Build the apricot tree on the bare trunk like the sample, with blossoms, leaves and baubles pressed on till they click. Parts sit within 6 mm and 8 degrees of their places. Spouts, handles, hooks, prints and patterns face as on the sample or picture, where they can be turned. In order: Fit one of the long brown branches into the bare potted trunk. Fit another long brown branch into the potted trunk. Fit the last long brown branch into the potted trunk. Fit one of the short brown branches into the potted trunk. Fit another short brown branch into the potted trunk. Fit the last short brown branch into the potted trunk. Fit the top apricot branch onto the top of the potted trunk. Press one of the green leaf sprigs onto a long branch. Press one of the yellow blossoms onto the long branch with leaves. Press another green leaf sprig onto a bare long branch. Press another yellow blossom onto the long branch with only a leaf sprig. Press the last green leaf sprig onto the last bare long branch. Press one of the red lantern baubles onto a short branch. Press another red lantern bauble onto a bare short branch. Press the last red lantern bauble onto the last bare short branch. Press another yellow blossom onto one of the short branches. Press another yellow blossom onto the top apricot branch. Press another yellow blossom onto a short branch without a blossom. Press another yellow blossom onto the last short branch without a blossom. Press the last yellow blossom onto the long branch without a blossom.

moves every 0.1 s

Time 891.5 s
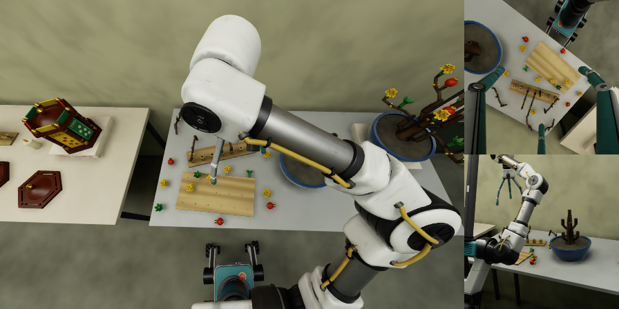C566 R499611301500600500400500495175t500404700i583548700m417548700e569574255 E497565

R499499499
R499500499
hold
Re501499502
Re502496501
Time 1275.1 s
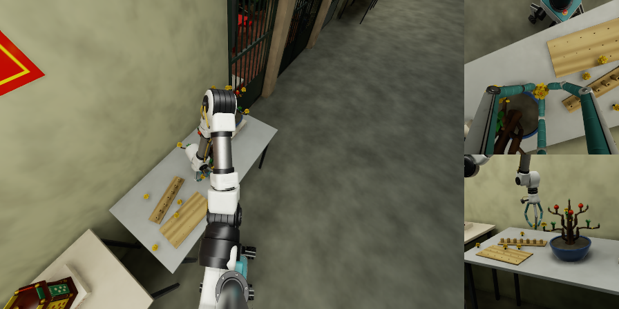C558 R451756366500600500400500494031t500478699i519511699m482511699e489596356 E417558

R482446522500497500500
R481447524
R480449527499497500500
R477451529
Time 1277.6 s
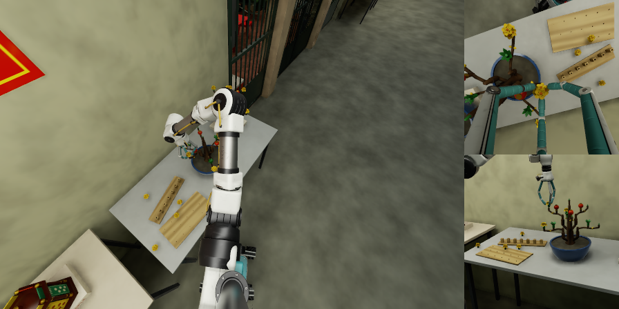C558 R430728391500600501401500487031t500478698i519511699m482511699e498600359 E417558

R501505498
R501504499
hold
hold
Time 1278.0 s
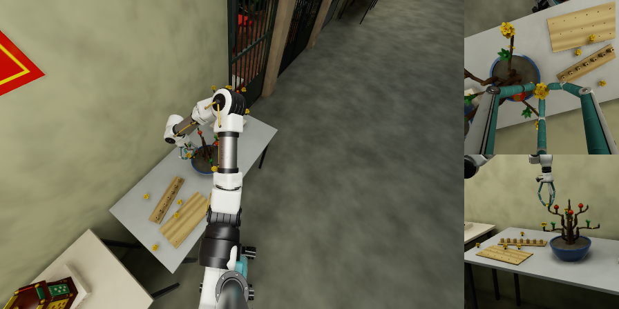C558 R430730391500600500401500487032t500477699i519511699m481512699e497600359 E417558

hold
R501503498t500511497i483491494m517490494
R500507497t500514496i480490493m519488493e495506504
R500510497i479489492m520487492e493507505
R500512497t500517495i476487490m523485491
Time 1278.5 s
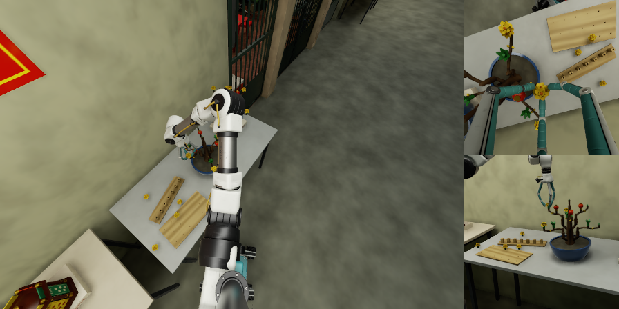C558 R429731391500600501401500486032t500477698i518512699m481512699e496601360 E417558

R500515497t500520494i473484489m527483489
R501516498t500524492i468481486m531480486
R502515498t500527491i467480485m534479485
Rt500528490i465479484m535478484
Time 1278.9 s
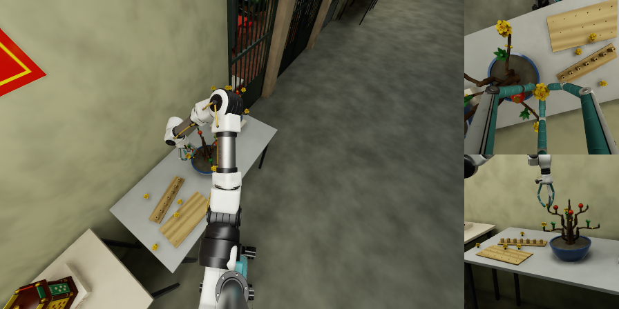C558 R428733392499600502401500486031t500478698i518511698m482512698e494602362 E417558

hold
hold
R503503501
R503494502t500521494i473484489m527483489
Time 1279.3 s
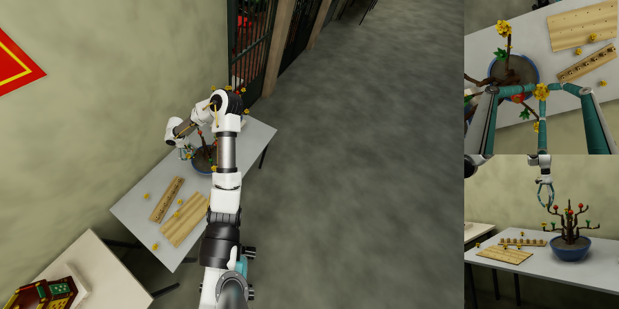C558 R429733393499600502401499486031t500478697i518511698m482513698e494602363 E417558

R503493502t500507498i490494497m510494497
Rt500499500i500500501m499500500
R502497499t500499500i501500500
Rt500499500i501500500m499501500
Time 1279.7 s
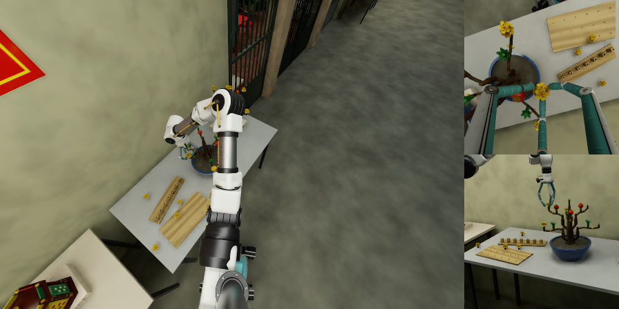C558 R430731392500600500401500487035t500476698i520513699m480514699e497601360 E417558

Rt500498500i501501499m499501500
hold
Rm499500500
Ri501500500m499500500
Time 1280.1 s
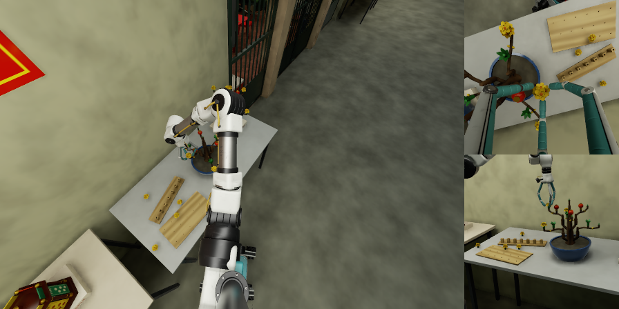C558 R430731391500600501401500487038t500474698i521513698m479515699e497601360 E417558

Rt500499501i504501501m497500501
Rt500498502
Rm497500501
Rt500498501m498500500
Ri501501500
hold
R501496498
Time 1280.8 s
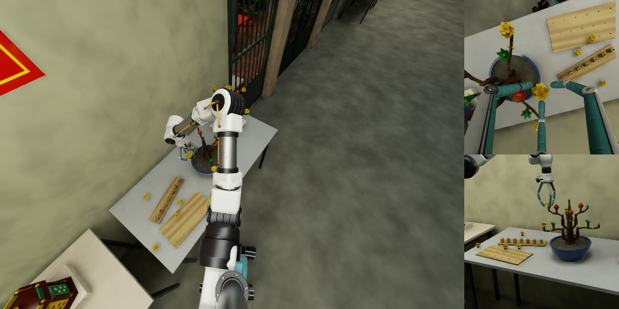C558 R430731391500600501401500487045t500471700i525515699m475515700e497601359 E417558

R501491498
R501485499
R501481499
R500483499e503497498
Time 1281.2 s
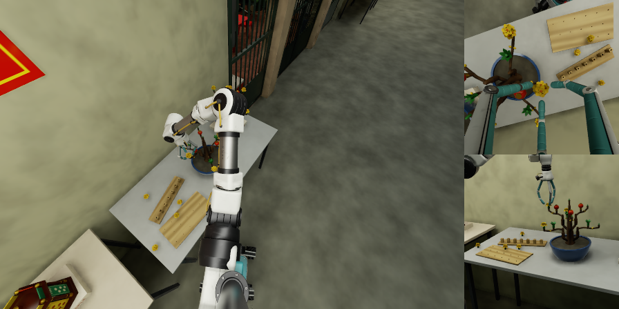C558 R430726391500600501401500487045t500471700i525515699m475515700e498599358 E417558

R501489498
R501494498
hold
hold
R501499499
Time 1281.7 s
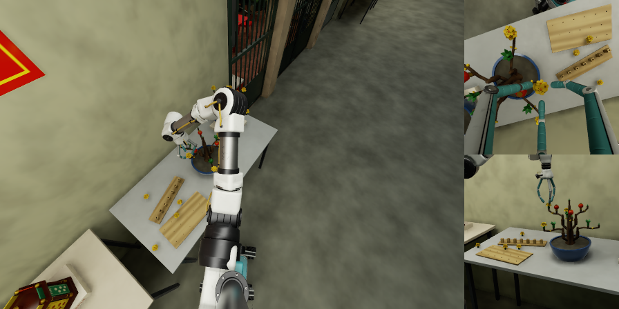C558 R430725391500600501401500487046t500471700i525515699m475515700e498598357 E417558

hold
Re510515510
Re519524515
Re526533519
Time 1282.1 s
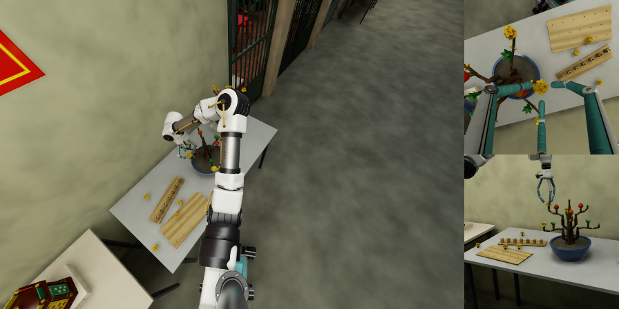C558 R430725391500600500401500487046t500471700i525515699m475515700e501600359 E417558

Re526536519
Re525538518
Re522539517
Re520539515
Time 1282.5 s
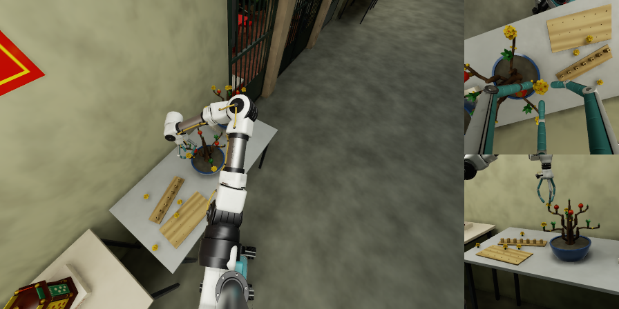C558 R430725391500600500401500487046t500471700i525515699m475515700e510612365 E417558

Re517538514
Re515537512
Re513536511
Re511535509
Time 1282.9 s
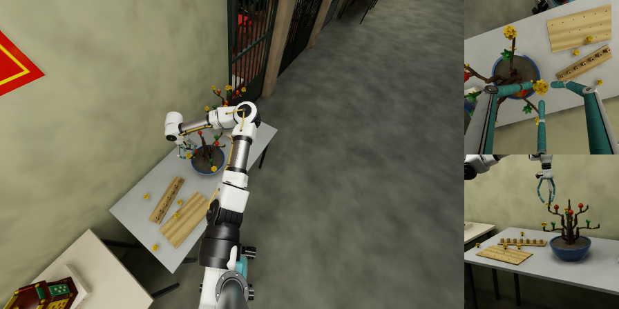C558 R430725391500600500401500487046t500471700i525515699m475515700e515623368 E417558

Re509533508
Re507531507
Re506529506
Re504527505
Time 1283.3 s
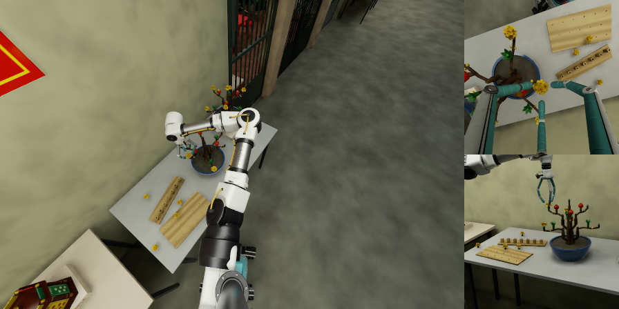C558 R430725391500600500401500487046t500471700i525515699m475515700e519634371 E417558

Re504526504
Re503522503
hold
hold
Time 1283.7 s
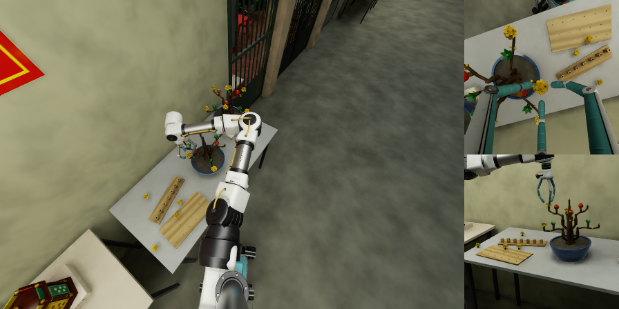C559 R429725391500600500401500487046t500471700i525515699m475515700e520641372 E417558

hold
hold
R498495493t500498500i501500500m499500500
R495491486
R490485477t500499500
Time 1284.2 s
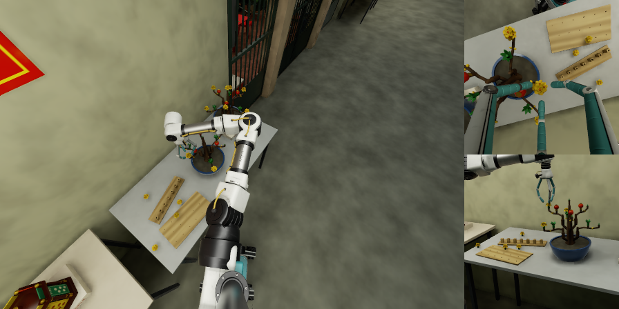C559 R429724390500600501401500487047t500470700i526515699m474515700e520641372 E417558

R486483468500501500500
R481493460500502500500
R479510455
R479531456500502500500
